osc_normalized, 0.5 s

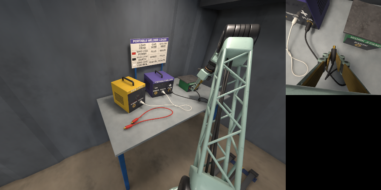R 656 -810 126, 34 1 -94, 2 -100 -1, 23. Base. Camera 58 166 678, 74 -41 -54, -49 -87 0

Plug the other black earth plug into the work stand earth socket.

[-0.026, -0.632, -0.166, 0.015, 0.007, -0.293, 1.00, 0.000, 0.000, 0.000]
